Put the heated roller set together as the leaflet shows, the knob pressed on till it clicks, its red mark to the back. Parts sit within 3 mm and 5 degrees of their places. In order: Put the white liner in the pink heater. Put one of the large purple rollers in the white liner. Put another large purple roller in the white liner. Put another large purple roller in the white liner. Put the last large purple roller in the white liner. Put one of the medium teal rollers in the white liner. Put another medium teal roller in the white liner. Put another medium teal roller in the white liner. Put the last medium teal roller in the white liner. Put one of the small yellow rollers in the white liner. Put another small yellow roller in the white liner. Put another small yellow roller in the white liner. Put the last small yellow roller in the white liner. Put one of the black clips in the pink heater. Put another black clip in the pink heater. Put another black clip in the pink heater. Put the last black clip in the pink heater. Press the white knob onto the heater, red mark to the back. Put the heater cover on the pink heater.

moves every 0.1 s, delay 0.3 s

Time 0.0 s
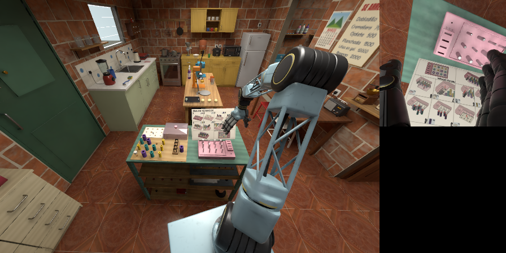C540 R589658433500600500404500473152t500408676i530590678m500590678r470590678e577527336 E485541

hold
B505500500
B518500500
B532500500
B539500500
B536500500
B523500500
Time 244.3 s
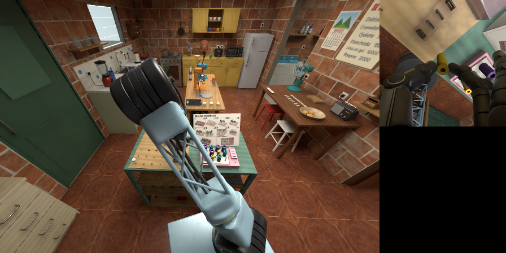C540 R493681403506600506572492568018t500478675i530599675m500519677r470599675e480530317 E485541

R553498495e523494509
R553499494
R552498495
R553498495
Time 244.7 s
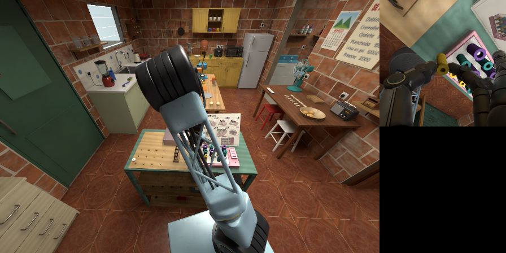C540 R517680401506600506572492568018t500478675i530599675m500519677r470599675e492525321 E485541

R553498495
R553498495
R552498495
R548499495
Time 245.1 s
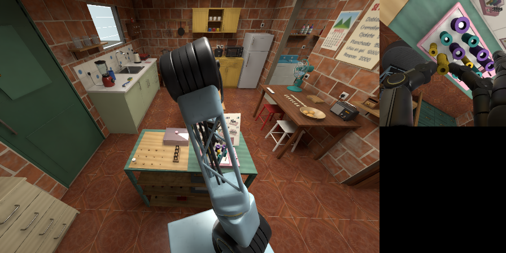C540 R540679398506600506572492568018t500478675i530599675m500519677r470599675e504523325 E485541

R541500496e516501510
R529503497
R516508498
R507508499
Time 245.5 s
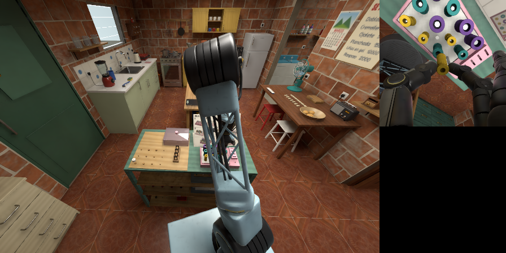C540 R562679396505600506572492569018t500478675i530599675m500519677r470599675e516521330 E485541

R502504500
hold
hold
hold
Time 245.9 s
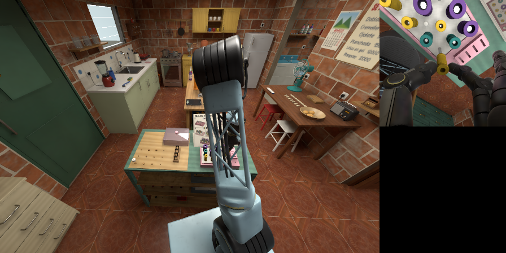C540 R571681395506600506572492568018t500478675i530599675m500519677r470599675e520523334 E485541

R500505500499500500500
R499510500
R499512501499501500500
R500510500
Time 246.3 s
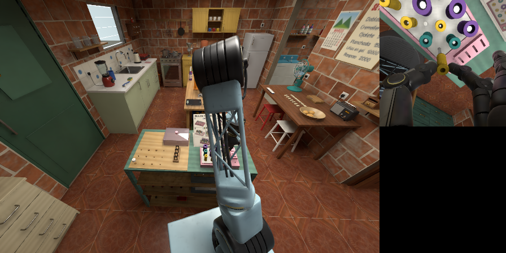C540 R571681396506600506572492568018t500478675i530599675m500519677r470599675e520523335 E485541

R500508500
R500509500
R500513500
R500517500
